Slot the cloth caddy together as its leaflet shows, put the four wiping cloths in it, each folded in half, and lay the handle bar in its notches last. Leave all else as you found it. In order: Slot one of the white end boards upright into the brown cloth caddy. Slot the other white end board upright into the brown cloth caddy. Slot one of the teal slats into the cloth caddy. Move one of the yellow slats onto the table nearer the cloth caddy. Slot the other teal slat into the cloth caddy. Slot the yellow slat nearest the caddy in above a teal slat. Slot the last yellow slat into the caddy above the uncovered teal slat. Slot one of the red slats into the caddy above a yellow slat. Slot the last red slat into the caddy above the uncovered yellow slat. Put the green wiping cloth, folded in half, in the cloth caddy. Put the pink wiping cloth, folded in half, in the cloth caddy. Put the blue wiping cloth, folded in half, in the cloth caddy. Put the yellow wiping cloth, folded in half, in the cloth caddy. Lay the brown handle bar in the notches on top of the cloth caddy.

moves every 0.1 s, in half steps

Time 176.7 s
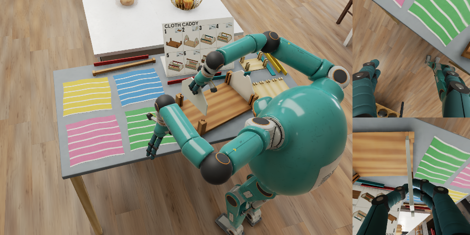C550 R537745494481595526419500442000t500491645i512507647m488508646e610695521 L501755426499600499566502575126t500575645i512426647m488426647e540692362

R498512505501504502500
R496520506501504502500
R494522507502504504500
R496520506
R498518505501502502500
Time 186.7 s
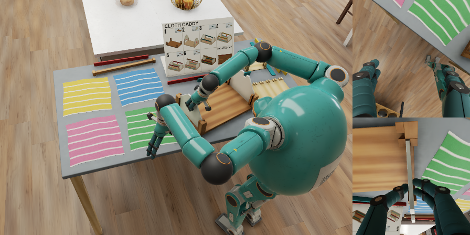C550 R536776496479594527417497445007t500487646i512511647m488512647e608712525 L502754426499600499566502575126t500575645i512426647m488426647e540692362

Rt500490500i500512500m500510500 L500500500
Ri500509500
R501500497t500496500
hold
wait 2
R500500500
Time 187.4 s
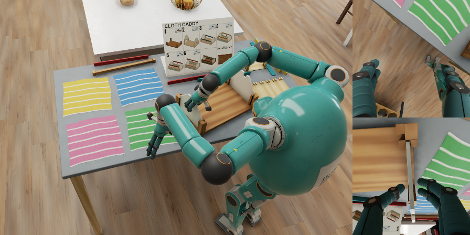C550 R536776495479594527417497445026t500478645i512521647m488521647e608712525 L502754426499600499566502575126t500575645i512426647m488426647e540692362

R499496498
R499482498
R500470496
R501458497
R504454500500502500500
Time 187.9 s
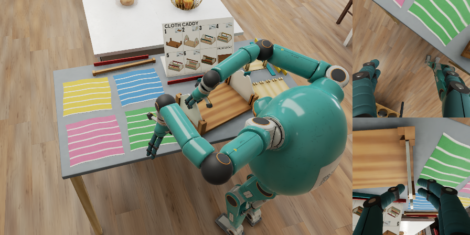C550 R536768495479594527417498445026t500478645i512521647m488521647e609709524 L502754426499600499566502575126t500575645i512426647m488426647e540692362

R512460512498510501500
R519468524496518502500
R526478541494524502500
R534484553494530501500
R540488561494534501500
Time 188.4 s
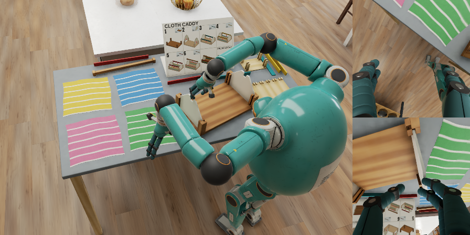C550 R543761504484595527407494464028t500478645i512526648m488521647e613705531 L501754425499600499566502575126t500575645i512426647m488426647e540692362

R541492561494534501500i500490498e533490547 L501500502501500502500
R540488557494534501500i500497499
R538488553494534501500i500499500
R536494554493532503500
R537498556493534503500
